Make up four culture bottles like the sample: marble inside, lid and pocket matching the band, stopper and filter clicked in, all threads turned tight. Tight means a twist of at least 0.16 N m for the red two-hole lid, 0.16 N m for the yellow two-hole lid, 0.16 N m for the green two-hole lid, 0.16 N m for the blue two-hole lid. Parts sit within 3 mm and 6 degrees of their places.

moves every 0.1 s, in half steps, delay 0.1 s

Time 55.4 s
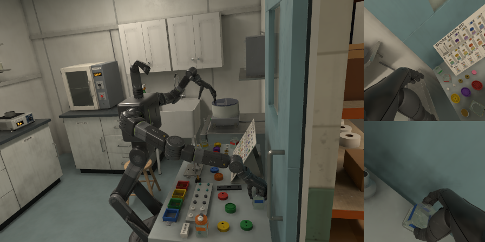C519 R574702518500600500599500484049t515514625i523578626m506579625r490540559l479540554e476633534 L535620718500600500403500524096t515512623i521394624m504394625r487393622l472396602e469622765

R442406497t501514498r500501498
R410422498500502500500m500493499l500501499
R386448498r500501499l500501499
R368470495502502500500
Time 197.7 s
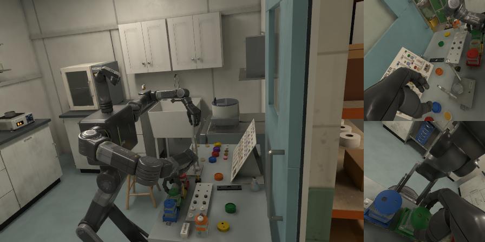C519 R467696537500600500409500541047t514512624i523573625m506574626r490543556l478542551e452627471 L504645647500600500441500580027t515474625i524433625m506432625r490460566l479461560e423603701

R500500502500618500500
R502500502500616500500
R502500500500614498500e439484435
R502502500500604498500
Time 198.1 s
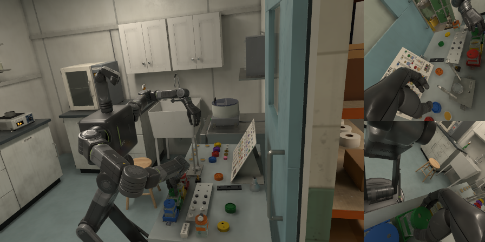C519 R468696537499600499467501594047t514512624i523573625m506574626r490543556l478542551e440628456 L504645647500600500441500580027t515474625i524433625m506432625r490460566l479461560e423602701

R502500500500592498500
R502500500502584500500e459518473
R502500498502582500500
R502502498500584500500
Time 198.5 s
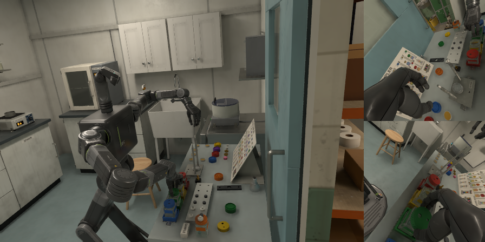C519 R468697538500600500529500596047t514512624i523573625m506574626r490543556l478542551e431626447 L504645647500600500441500580027t515474625i524433625m506432625r490460566l479461560e423603701

R502500498498588500500
R504500498498598500500
R504500496500608500500
R504500496500616500500
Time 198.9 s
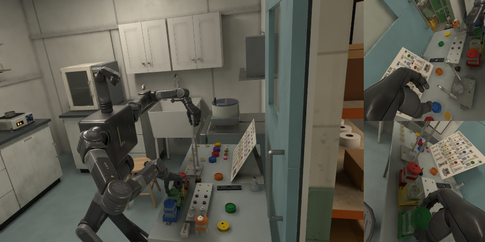C519 R469697538500600500579500561047t514512624i523573625m506574626r490543556l478542551e424638447 L504645647500600500441500580027t515474625i524433625m506432625r490460566l479461560e423603701

R504500494500620500500
R502500494498620500500e538578595
R500500494498620500500
R500500496496600500500e536556599
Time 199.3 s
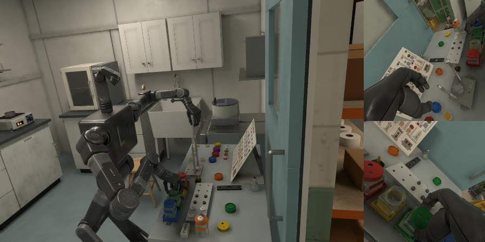C519 R469697537500600501599500485047t514512624i523573625m506574626r490543556l478542551e426655460 L504645647500600500441500580027t515474625i524433625m506432625r490460566l479461560e423603701

R498500500498570502500e557500561
R498500500498548502500e593428528
R500500496498540502500e604396520
R500500494498540504500t505535492m500483494e587404528
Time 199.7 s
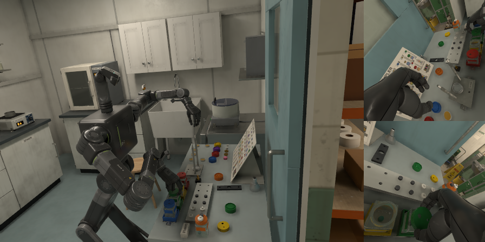C519 R469697537501600501581500442047t513512624i523573625m506574626r490543556l478542551e437656472 L504645647500600500441500580027t515474625i524433625m506432625r490460566l479461560e423603701

R500500494498540504500e565424533
R498498496498546502500e555436541
R498498496500556502500e549440545
R498498496500552502500e535458539
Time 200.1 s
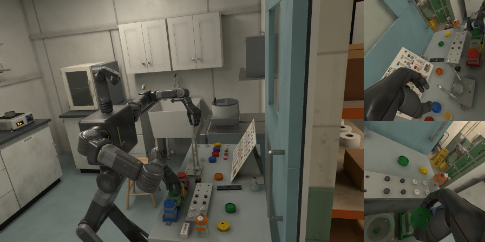C519 R469697536501600500560500420047t514512625i523573625m506574625r490543556l478542551e451640478 L504645647500600500441500580027t515474625i524433625m506432625r490460566l479461560e423603701

R498498498500530502500
hold
hold
R500498498500498500500t503527495i498487497m500488496
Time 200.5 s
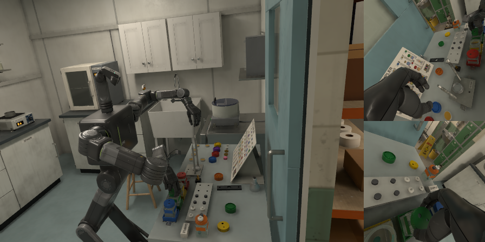C519 R469697536500600500544500410047t515512625i523573625m506574625r490543556l478542551e456634483 L504645647500600500441500580027t515474625i524433625m506432625r490460566l479461560e423603701

R500498500500496500500t501509499i499495499m500496499
R500498500500496500500t500499500i500501500m500501500
Ri500501500m500501500
Rt500499500i500502500m500502500
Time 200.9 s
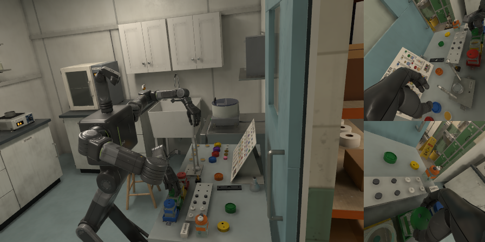C519 R469697536500600500546500411050t515510624i523574625m506576626r490543556l478542551e456634483 L504645647500600500441500580027t515474625i524433625m506432625r490460566l479461560e423603701

R498500498500494500500t500498500i500502500m500502500
R496500500500476500500t500496500i500507500m500507500r500499501l500499501
R494500502500452500500t500494500i500510500m500510500r500500503e504468484
R496498500502424500500t500498500m500508500r500499504l501498505
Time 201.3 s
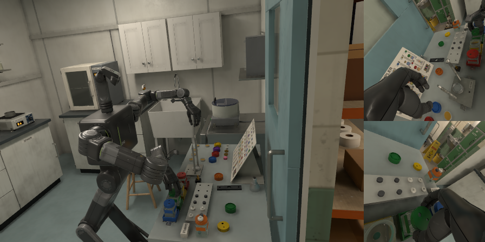C519 R469697536500600500556500417058t515507624i523579625m506580626r490543556l478541551e456633482 L504645647500600500441500580027t515474625i524433625m506432625r490460566l479461560e423603701

R500498500502402500500r500497504l500499504e497430452
R500498498500388500500t500502500r500498506l501498504
R500498498500386500500l501498503e477418434
R498498500500386500500r500500504l501499503
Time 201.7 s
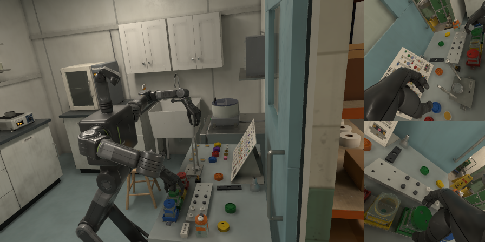C519 R469697537500600500595500470065t515506624i523586625m506586626r490540562l478539556e455621473 L504645647500600500441500580027t515474625i524433625m506432625r490460566l479461560e423603701

R498498500502386502500e442456413
R498498500502386502500r500500502e428482409
R500498498502386500500l500501501e436480425
R500498498502386498500
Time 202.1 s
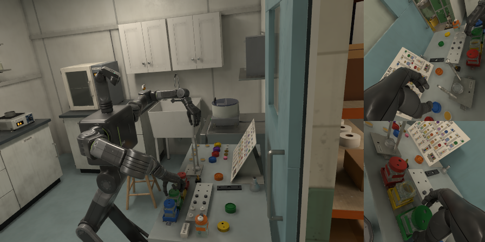C519 R468697537499600499588501547064t515507624i523586625m506586626r490540566l479538558e445611457 L504645647500600500441500580027t515474625i524433625m506432625r490460566l479461560e423603701

R500500500504388500500
R502496502502398502500e549382573
R506496500502428500500
R508496500502466498500
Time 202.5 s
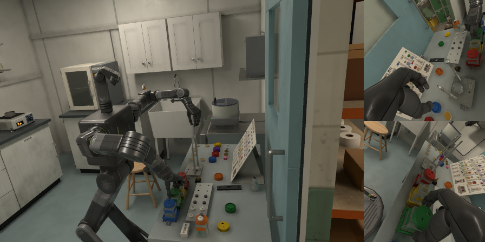C519 R468697537500600499534501594065t515507624i523586625m506586626r490540566l479539559e446595460 L504645647500600500440500580027t515474625i524433625m506432625r490460566l479461560e423603701

R502498496502490500500
hold
hold
hold
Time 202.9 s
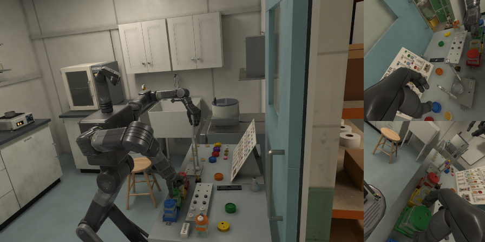C519 R468697537500600500526500597065t515507624i523586625m506586626r490540566l479539559e449589466 L504645647500600500441500580027t515474625i524433625m506432625r490460566l479461560e423603701

hold
hold
hold
hold
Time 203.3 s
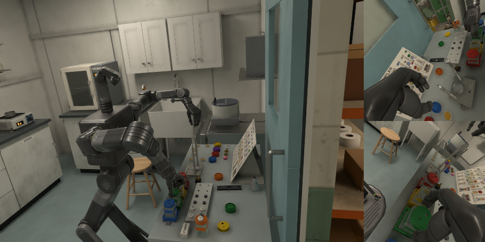C519 R468697537500600500526500596065t515507624i523586625m506586626r490540566l479539559e449589466 L504645647500600500441500580027t515474625i524433625m506432625r490460566l479461560e423603701

R500500498
hold
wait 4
Re498506496
Re496508492
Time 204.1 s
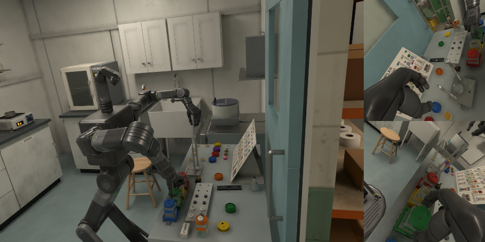C519 R469697537500600500526500596065t515507624i523586625m506586626r490540566l479539559e449589466 L504645647500600500441500580027t515474625i524433625m506432625r490460566l479461560e423603701

Re494514488
Re490520480
R498498500e485534470
Re477548460
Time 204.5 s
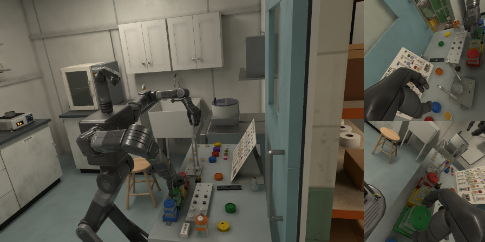C519 R469697537500600500527500596065t515507624i523586625m506586626r490540566l479539559e448591464 L504645647500600500441500580027t515474625i524433625m506432625r490460566l479461560e423603701

Re469562451
Re461576449
Re459578453
Re471556469
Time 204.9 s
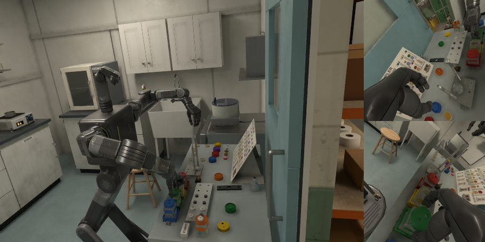C519 R469697537500600500526500596064t515507624i523586625m506586626r490540566l479539559e442603455 L504645647500600500441500580027t515474625i524433625m506432625r490460566l479461560e423602701

hold
hold
hold
R500500498500498500500
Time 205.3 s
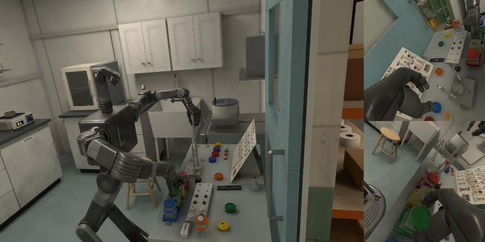C519 R468697537500600500526500596064t515507624i523586625m506586626r490540566l479539559e439610451 L504645647500600500441500580027t515474625i524433625m506432625r490460566l479461560e423603701

R498500498500496500500
R498498498500496500500
R500498498
R500498498500498500500
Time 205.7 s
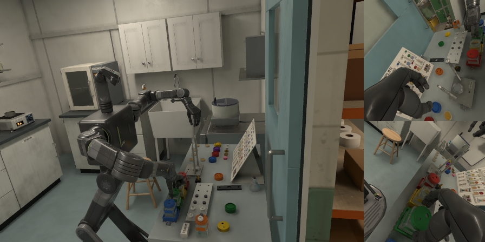C519 R468697537500600500525500597064t515507624i523586625m506586626r490540566l479539559e439610451 L504645647500600500441500580027t515474625i524433625m506432625r490460566l479461560e423603701

R500500498500494500500
R498500498500478500500e498514498
R498500498498458500500e496536498
R498500498500434500500e498560504
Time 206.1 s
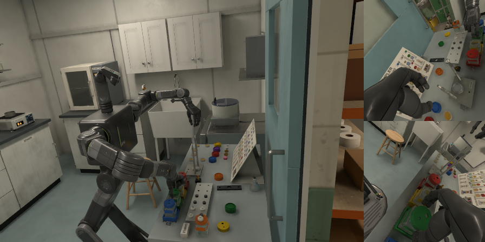C519 R468697537500600500519500598064t515507624i523586625m506586626r490540566l479539559e439610451 L504645647500600500441500580027t515474625i524433625m506432625r490460566l479461560e423603701

R498498498500418500500
R498498498502404500500
R498498500502394500500
R498498500500390500500e559514571
